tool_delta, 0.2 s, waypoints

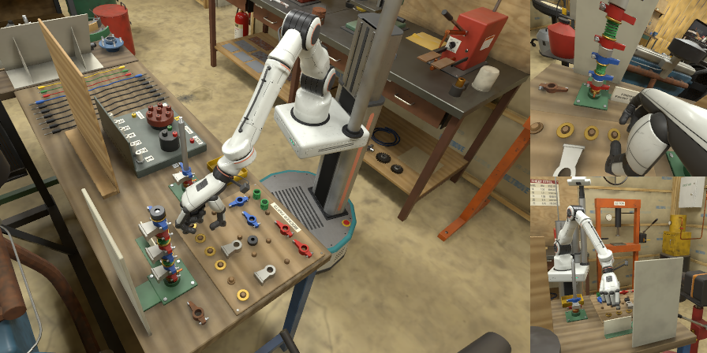R -126 940 680, 7 98 -21, -95 1 -30, 24, tips 24 35 155, 24 98 156, 8 62 105, -14 57 94, -30 55 85. Base. Camera 983, 5 71 71, 100 -8 0

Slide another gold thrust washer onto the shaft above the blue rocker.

R500501499500500500501t500500501i500499500m500500500r500500500l500500500 B500500500
